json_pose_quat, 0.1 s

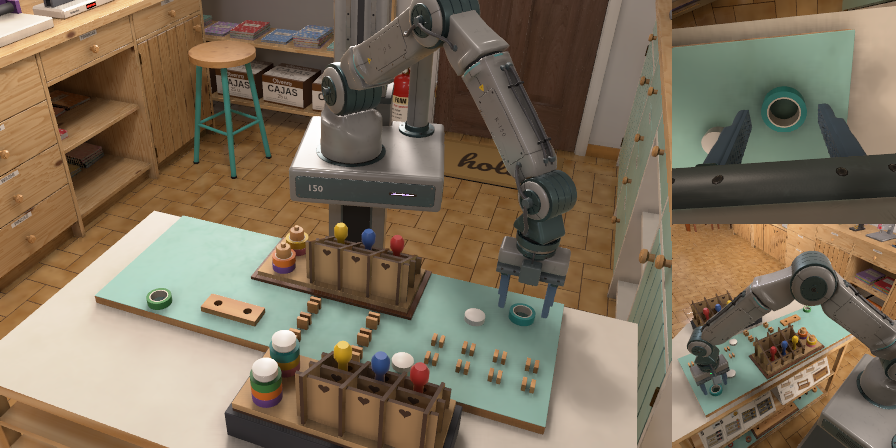R 517 366 849, 0 0 -100, 23 97 0, 63. Base. Camera 1424 162 1592, -83 -12 -55, -14 99 0
{"arm": {"position": [0.517, 0.366, 0.849], "rotation": [0.002, 0.118, 0.993, 0.000], "gripper": 0.063}, "base": [0.000, 0.000, 0.000]}

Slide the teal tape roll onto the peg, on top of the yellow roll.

{"arm": {"position": [0.517, 0.366, 0.836], "rotation": [0.003, 0.117, 0.993, 0.001]}}
